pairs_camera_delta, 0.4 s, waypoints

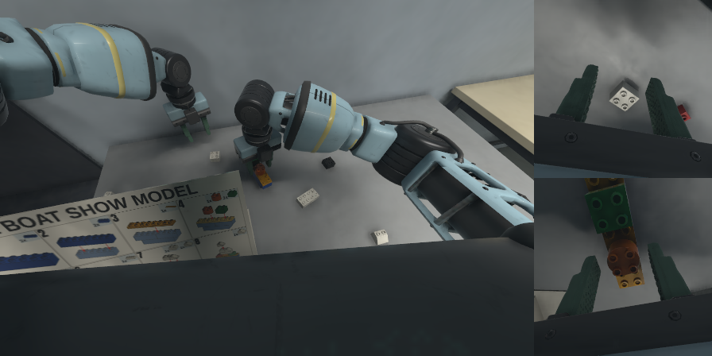R -22 -34 530, 0 53 85, 88 -41 26, 50. L -226 -146 590, 0 52 85, 84 -46 28, 50. Base. Head -4 58. Camera 502, 0 -53 -85

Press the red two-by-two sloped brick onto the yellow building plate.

R: position x=+59 y=+18 z=-42 rotation rx=-0.1 ry=+0.1 rz=+0.0 | L: position x=+80 y=+3 z=-2 rotation rx=+0.0 ry=-14.2 rz=-22.9 | base forward=+0 left=+0 turn_left=+0.0 | head pan=-0.1 tilt=-0.1
